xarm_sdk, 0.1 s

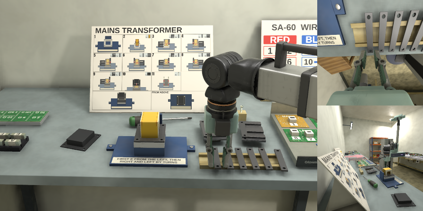R 470 -427 40, 0 0 -100, -100 0 0, 22. Base. Camera 566 285 505, 6 -91 -41, -100 -6 -2
arm.set_servo_cartesian([470.3, -426.5, 40.2, 179.9, -0.1, -90.1])
arm.set_gripper_position(191)
base.move(0.0, 0.0, 0.0)

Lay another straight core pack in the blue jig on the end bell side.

arm.set_servo_cartesian([470.1, -426.6, 38.2, 179.9, 0.0, -90.1])
base.move(0.1, 0.0, 0.0)
